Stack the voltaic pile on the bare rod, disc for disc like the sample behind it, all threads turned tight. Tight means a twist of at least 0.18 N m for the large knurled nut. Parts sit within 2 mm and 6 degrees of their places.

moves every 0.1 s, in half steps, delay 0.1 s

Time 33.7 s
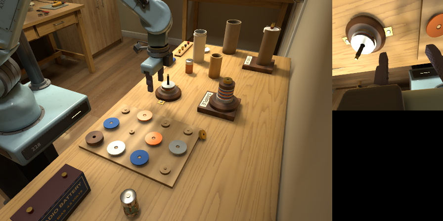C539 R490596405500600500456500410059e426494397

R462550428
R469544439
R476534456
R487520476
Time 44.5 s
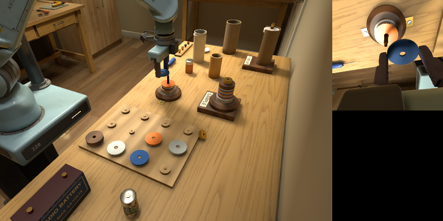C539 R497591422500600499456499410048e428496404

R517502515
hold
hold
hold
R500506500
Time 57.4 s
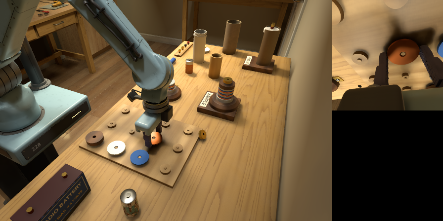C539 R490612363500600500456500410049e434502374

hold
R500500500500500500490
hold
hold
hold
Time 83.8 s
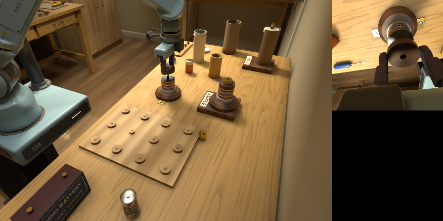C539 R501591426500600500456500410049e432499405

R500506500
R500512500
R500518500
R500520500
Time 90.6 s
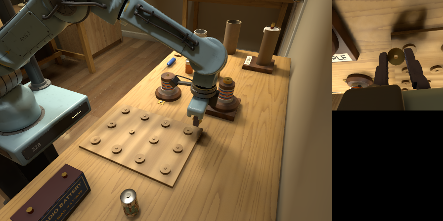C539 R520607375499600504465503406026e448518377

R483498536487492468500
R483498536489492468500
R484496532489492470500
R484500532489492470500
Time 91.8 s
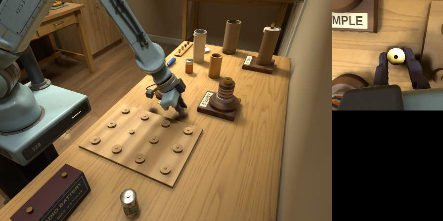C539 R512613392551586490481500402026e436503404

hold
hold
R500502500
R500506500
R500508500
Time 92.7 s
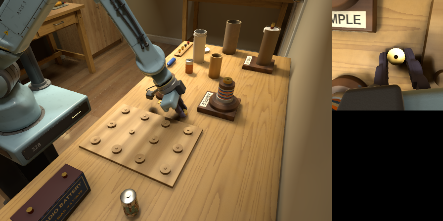C539 R512615392551586490481500402026e437505404

hold
R500504500
R500506500
R500500500
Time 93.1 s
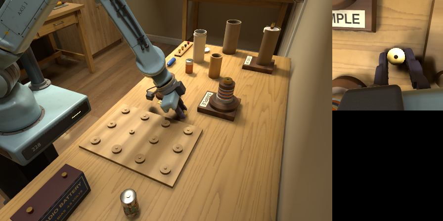C539 R512615392551586490481500402026e438505405

hold
hold
hold
hold
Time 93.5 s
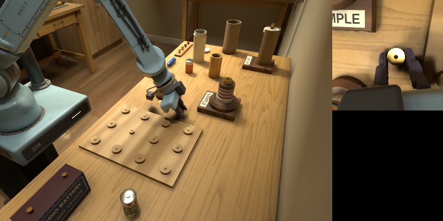C539 R512615392551586490481500402026e438505404

hold
R500500500500500498512
hold
hold
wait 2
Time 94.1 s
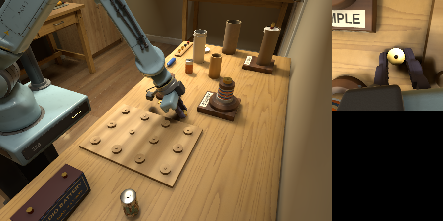C539 R512615392551585490481500402026e438505405

hold
R500500500500500502500
R501498504504502507500
R501496506505506515500
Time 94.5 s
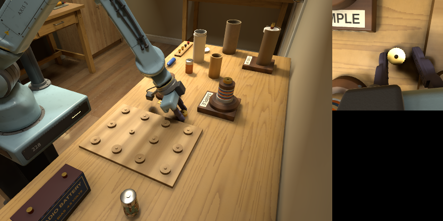C539 R512615392551586490481500402039e438505405

R501494506507512523500
R499494504510514529500
R500494502513516532500
R502496500511516532500
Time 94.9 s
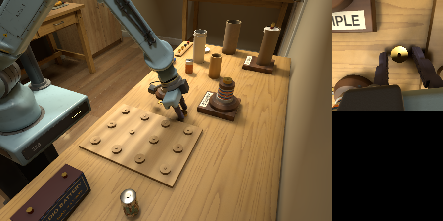C539 R512614393536593491473501404039e439505397

R502498500511514534500
R502496500511514532500
R502496498511514530500
R500498502509512525500
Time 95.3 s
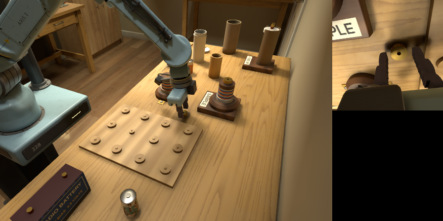C539 R512613393512599496461501408039e443510391

hold
R500500500503502503500
hold
hold
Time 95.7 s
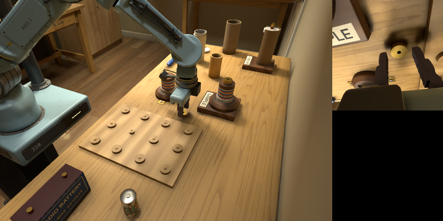C539 R512613393501600500456501410039e446513389

hold
R497508497
R499514494498500500500
R499514494
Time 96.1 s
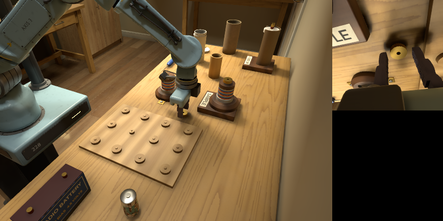C539 R512614392501600500456501410039e446513389

R499510496
hold
R500502498
R500500500500500500483
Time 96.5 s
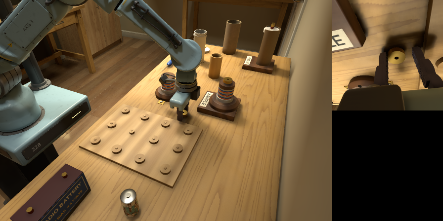C539 R512616392500600500456500410039e447514389

hold
R500500500
hold
hold
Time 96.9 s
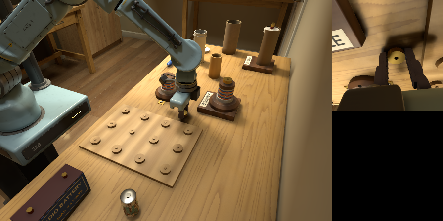C539 R512616392500600500456500410027e447514388

hold
hold
R500500500500500500490
hold
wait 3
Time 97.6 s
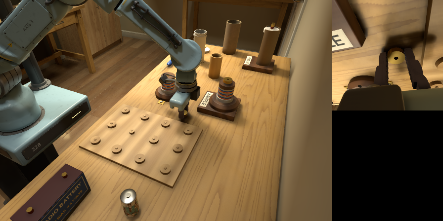C539 R512616391500600500456500410026e447514388

R500482500
R498462502
R495436507
R493422516
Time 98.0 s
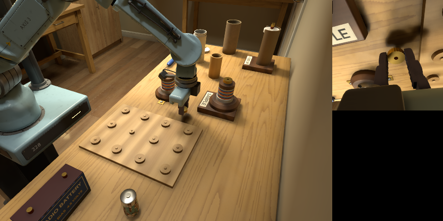C539 R512611392500600500456500410026e445512389

R485416536
R477426556
R471442574
R468462580
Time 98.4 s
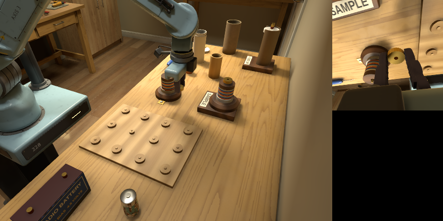C539 R508594401501600500456500410026e437503393

R467482585
R467496585
R473502567
R483504545
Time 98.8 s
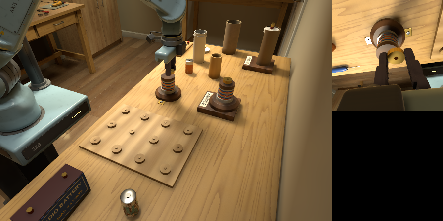C539 R501590419500600499456500410026e431499401

R492500522
R497500507
hold
hold
hold
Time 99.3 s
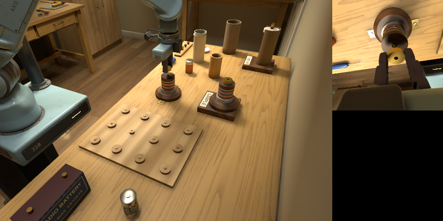C539 R499591423500600500456500410026e430498404

R500504500
R502510500
R502512500
R500510500
R500508500
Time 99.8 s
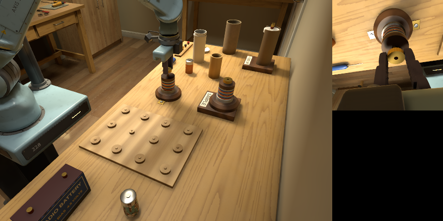C539 R500592423500600500456500410026e431499404

R500506500
R500504500
R500504500
hold
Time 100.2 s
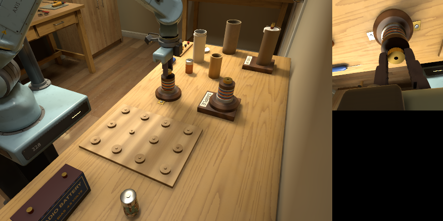C539 R499594423500600500456500410026e431499404

R500500500
hold
hold
hold
hold
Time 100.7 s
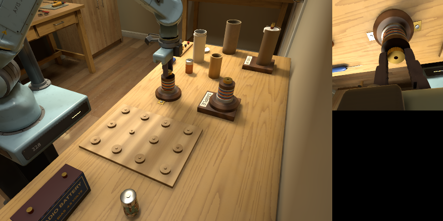C539 R500594423500600500456500410026e432499404

hold
R500500500500508500500
R503500495502546502500
R507500492502586502500
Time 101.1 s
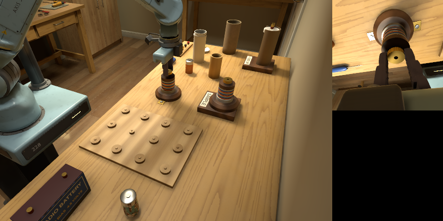C539 R500594423500600500454500411026e432499404

R506502491502606502500
R506502489502612502500
R503500487500610502500
R499500486500610502500
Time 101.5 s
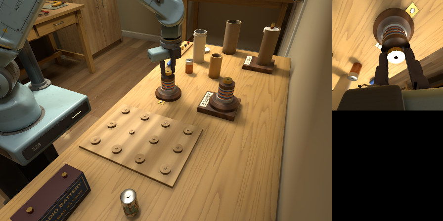C539 R501594421500600501407500464027e431500409

R497500486500612502500
R495500487500614502500
R491498488500612502500
R490498490500602502500
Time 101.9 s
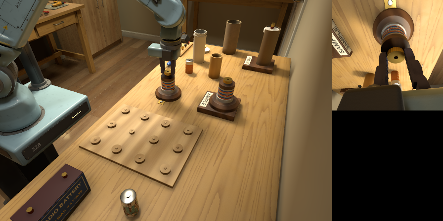C539 R501594418501600500411500546026e430501416

R492498493500566502500
hold
hold
hold
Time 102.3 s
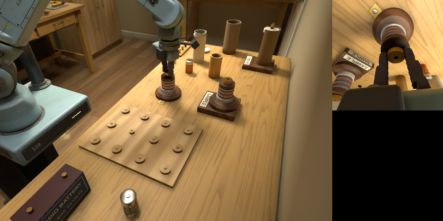C539 R500594417501600500443501582026e428501421

R498498498500500500510
hold
hold
hold
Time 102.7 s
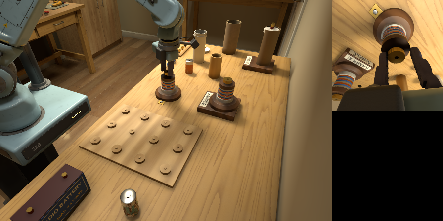C539 R500594417501600500444501583037e428501421

R505500503500474500500
R511502506500432500500
R514502509500402500500
R513500512500392500500
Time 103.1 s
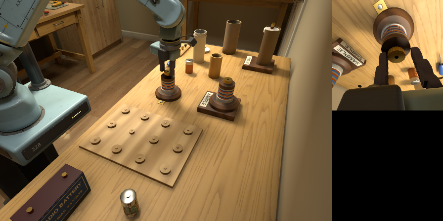C539 R501594418501600500420500560037e429501419

R507498515500390498500
R501500516500390498500
R497500515498394498500
R495500515498394500500
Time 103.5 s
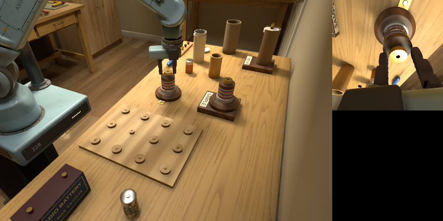C539 R502594421500600501401501483037e431501412

R493500516498390500500
R490500512500390498500
R486498509500390498500
R485498507500392500500
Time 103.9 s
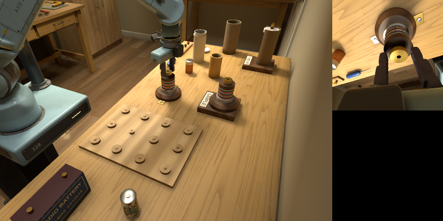C539 R500594424500600501444501417037e432500406

R485500505498392500500
R484502501498392500500
R483500497500392498500
R484500493500392500500
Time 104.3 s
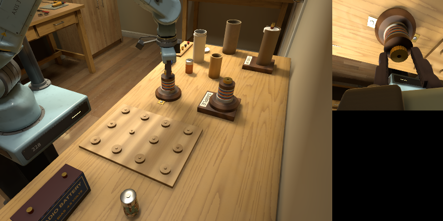C539 R497594425499600500522500403037e432499400

R486500491500392500500
R487500488498392500500
R491500486500392498500
R495500485500392498500
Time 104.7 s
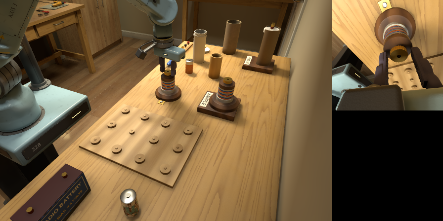C539 R494594422499600500586500448037e432498393

R497502484500390500500
R501500485498392500500
R505500485498392500500
R510500488500396500500
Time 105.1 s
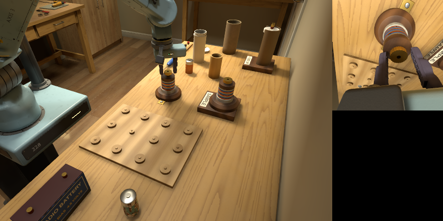C539 R494594419500600499596501527037e433500385

R511500494500416500487
R506500499500458500500
R502500500
R500500500500500500493
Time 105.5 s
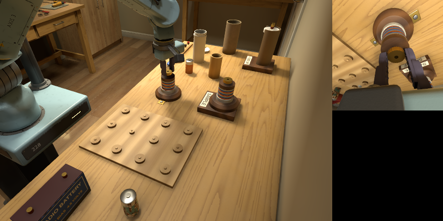C539 R496594418500600499572501569027e435502380

hold
hold
R498500502500520500500
R495500507502562500500
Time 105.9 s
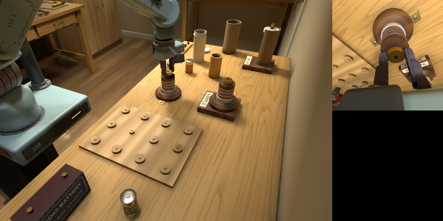C539 R496594418500600499574501568027e435502380

R494500509502596500500
R496500511500608500500
R499500513500610500500e494492530
R501500512502610500500
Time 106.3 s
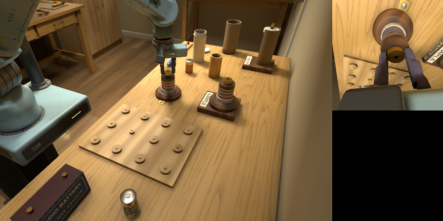C539 R495594420500600499600500505027e433500385

R503500512502610502500
R504500511500608502500
R506500509500608502500
R508500507500610502500
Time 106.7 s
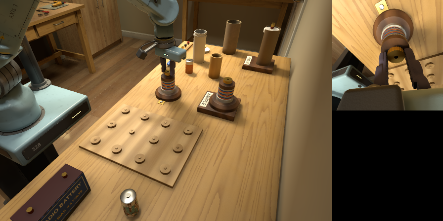C539 R496594422500600500572500430027e432499392

R509500506502610502500
R511500504502612502500
R510502500500608502500
R510502498500610502500
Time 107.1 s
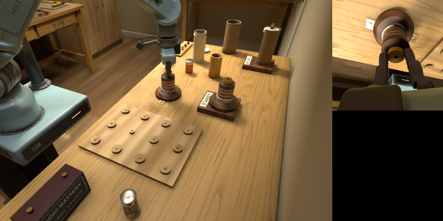C539 R498594423500600500497500400027e432499399

R509502496502608502500
R509502494502610502500
R509502492502610502500
R506502491500610502500
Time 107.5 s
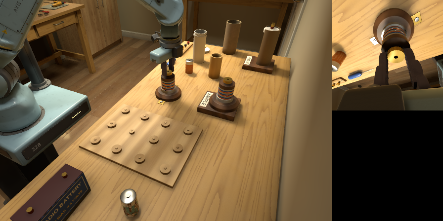C539 R501594422500600500426500433027e432500406

R504502489500610502500
R501502487502610502500
R497502488502610500500
R496502489500612502500
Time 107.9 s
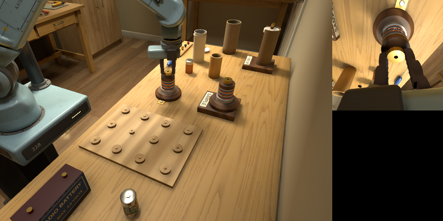C539 R501594420500600501400500509027e431500412

R496502491500588502500
R497502497500546500500
hold
hold
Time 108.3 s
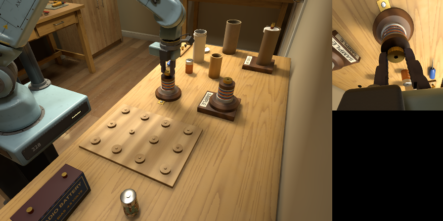C539 R501594418501600500417501557027e430501417

R500502500500498500510
hold
hold
R498500502500500500500
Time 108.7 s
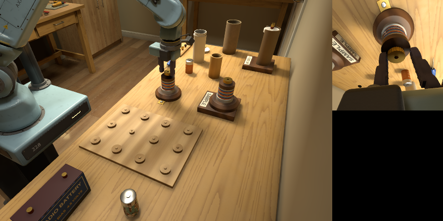C539 R501594418501600500417501556037e430501417

R500500502500496500500
R505500505500458500500
R510500510500416500500
R509500512500396500500
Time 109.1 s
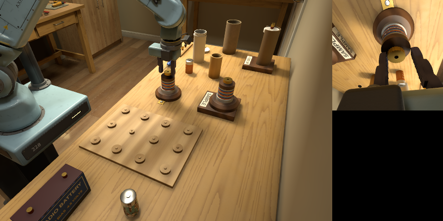C539 R502594419501600500407500538037e430501416

R503500514498390498500
R499498515500390498500
R495498515500392500500
R491500514498390500500
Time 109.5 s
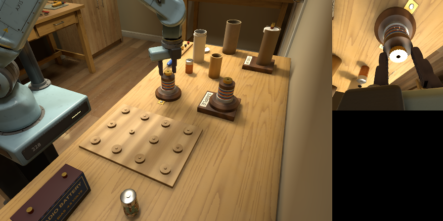C539 R502594422500600501409500459037e432501410

R488500513498390498500
R486500509500390498500
R485500505500392500500
R484500503500392500500
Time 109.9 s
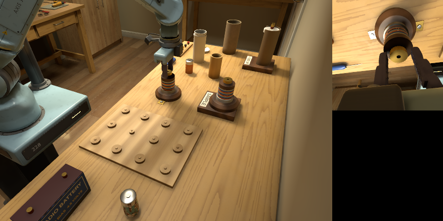C539 R499594424500600500468500405037e432500404

R484500499500390498500
R485500495500390498500
R484500493498390498500
R488500490498390500500
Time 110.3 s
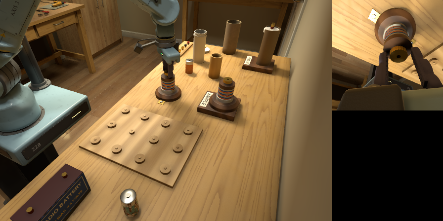C539 R496594424500600500548500412037e432499397

R489500488498392500500
R493500485500392500500
R493500485500392500500
R497500484500392500500
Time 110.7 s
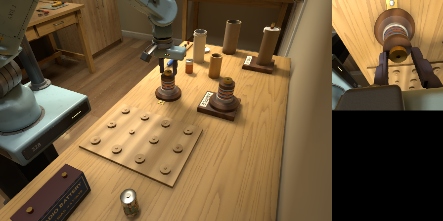C539 R494594421499600500597501474037e432499390

R501500485500390498500
R507500486500394498500
R512500489498398500487
R511500494498430500500
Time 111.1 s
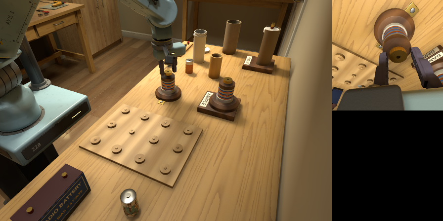C539 R495594418500600499586500552037e433500382

R504500499500472500500
R500500500502496500493
hold
R500500500500500500500
